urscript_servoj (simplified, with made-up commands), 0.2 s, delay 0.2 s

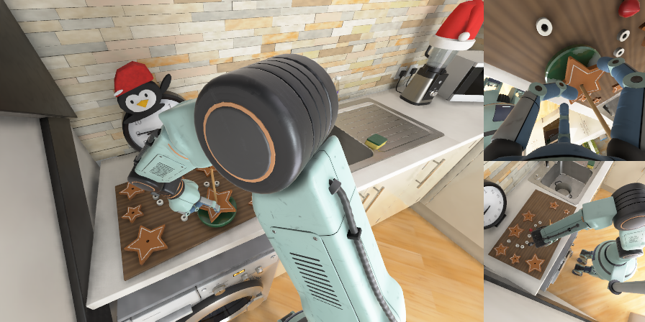R joints -25 21 107 -31 52 117, 438 108 989, 10 -35 -93, 30 -88 36, 73, tips 0 13 126, 53 30 146, -52 30 147. Torso joints 282. Base. Camera 44 169 1539, 64 -36 -68, -49 -87 0
servoj([-0.4341, 0.3669, 1.8754, -0.5403, 0.9133, 2.0457])
rq_move(124)
set_thumb([0.000, 0.013, 0.126])
set_index([0.053, 0.030, 0.146])
set_middle([-0.052, 0.030, 0.147])
set_torso([0.282])
set_base([0.000, 0.000, 0.0000])

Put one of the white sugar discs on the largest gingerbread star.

servoj([-0.4717, 0.5509, 1.5744, -0.5871, 1.0241, 1.8809])
set_thumb([0.000, 0.014, 0.124])
set_index([0.052, 0.030, 0.146])
set_base([0.000, 0.000, -0.0001])
